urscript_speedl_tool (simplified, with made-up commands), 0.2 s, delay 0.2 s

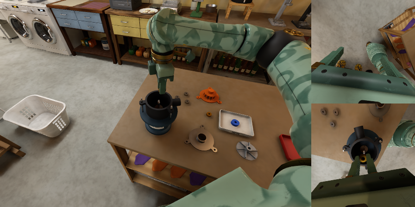R 22 341 382, 0 100 0, 20 0 -98, 19. L -508 217 92, 0 100 0, 92 0 39, 110. Base. Head -23 48. Camera 574, 0 74 67, 100 0 0

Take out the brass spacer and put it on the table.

right: speedl(in_tool([0.235, -0.053, 0.069, 0.00, 0.00, 0.00]), a=5)
right: rq_move(255)
left: speedl(in_tool([0.000, 0.000, 0.000, 0.00, 0.00, 0.00]), a=5)
left: rq_move(0)
set_base([0.000, 0.000, 0.00])
set_head([0.00, 0.00])
